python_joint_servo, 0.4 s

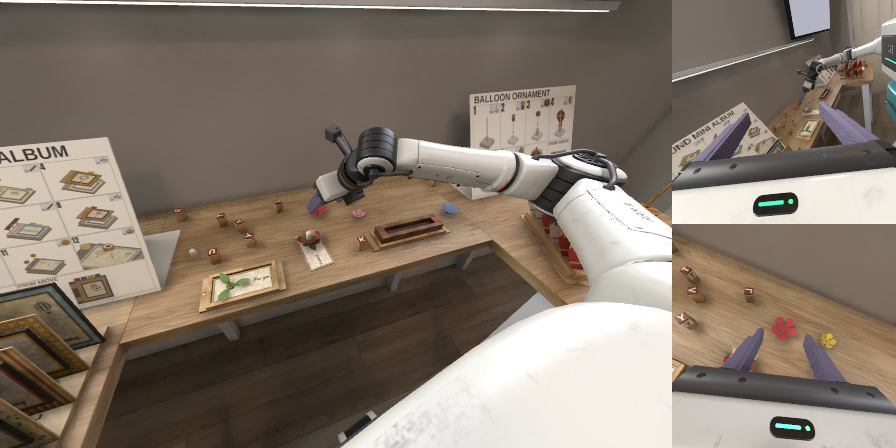R joints 77 59 -75 115 -125 71 53, 575 -246 61, 63 6 -77, 10 -99 0, 75. L joints 12 44 45 111 -55 93 -46, 375 318 279, 42 -90 -7, -89 -40 -21, 128. Torso joints 199. Base. Head -29 42. Camera 143 -40 415, 65 -36 -67, -48 -88 0
right.servo_j([1.344, 1.022, -1.307, 2.003, -2.188, 1.240, 0.921])
right.gripper.move(0.075)
left.servo_j([0.205, 0.763, 0.782, 1.935, -0.964, 1.623, -0.802])
left.gripper.move(0.128)
torso.move(0.199)
base.move(0.000, 0.000, 0.000)
head.move(-0.504, 0.732)

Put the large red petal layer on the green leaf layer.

right.servo_j([1.312, 0.936, -1.322, 1.854, -2.221, 1.179, 0.875])
right.gripper.move(0.072)
head.move(-0.503, 0.730)
